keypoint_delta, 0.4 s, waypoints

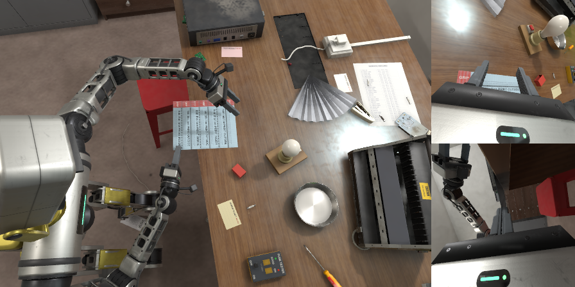R -133 999 362, 16 0 99, 0 100 0, 0. L 81 913 501, 69 67 -29, -7 -33 -94, 60. Camera 1001, 1 93 36, 100 -1 0

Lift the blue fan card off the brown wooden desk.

R500482500500505500500496500 L504465540480500495478489412
